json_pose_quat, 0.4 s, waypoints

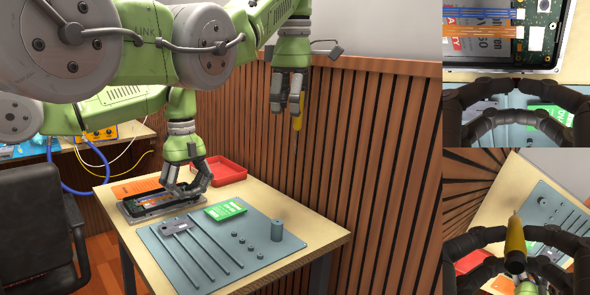R 627 -86 1061, 0 0 -100, -89 -46 0, 11, tips 19 -14 130, 18 13 131, -18 6 130, -18 -6 130. L 492 81 861, -2 -12 -99, 99 -14 0, 3, tips 18 9 131, 18 -10 132, -18 -5 129, -18 5 129. Base. Camera 116 -478 1218, 61 72 -34, 76 -65 0
{"right": {"position": [0.627, -0.086, 1.061], "rotation": [0.002, 0.854, -0.520, 0.000], "gripper": 0.011, "thumb": [0.019, -0.014, 0.130], "index": [0.018, 0.013, 0.131], "middle": [-0.018, 0.006, 0.130], "ring": [-0.018, -0.006, 0.130]}, "left": {"position": [0.492, 0.081, 0.861], "rotation": [0.040, 0.753, 0.656, -0.045], "gripper": 0.003, "thumb": [0.018, 0.009, 0.131], "index": [0.018, -0.010, 0.132], "middle": [-0.018, -0.005, 0.129], "ring": [-0.018, 0.005, 0.129]}, "base": [0.000, 0.000, 0.000]}

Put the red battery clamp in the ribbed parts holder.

{"right": {"gripper": 0.000, "thumb": [0.019, -0.006, 0.125], "index": [0.021, -0.002, 0.122], "middle": [-0.018, -0.005, 0.122], "ring": [-0.018, 0.006, 0.122]}, "left": {"position": [0.469, -0.020, 0.861], "rotation": [0.040, 0.749, 0.659, -0.046], "gripper": 0.000, "thumb": [0.018, -0.002, 0.122], "index": [0.018, 0.010, 0.118], "middle": [-0.018, 0.009, 0.119], "ring": [-0.018, -0.009, 0.119]}}
